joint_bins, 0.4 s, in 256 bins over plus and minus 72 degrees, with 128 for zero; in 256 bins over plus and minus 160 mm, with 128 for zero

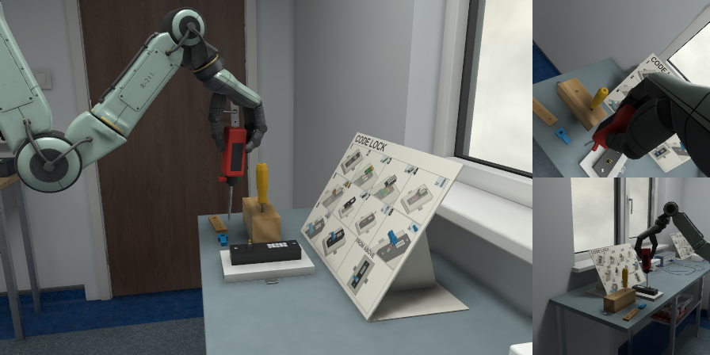R joints 4 11 128 4 -105 -1, 562 6 261, -5 4 -100, 100 1 -5, 35, tips 24 29 148, 26 84 150, 4 83 150, -16 76 146. Torso joints 720. Base. Camera 193 -800 398, 47 85 -24, 87 -49 -1

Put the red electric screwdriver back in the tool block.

102 145 107 101 129 156 44 127 128 128 128 128 128 128 128 128 128 128 128 128 128 128 128
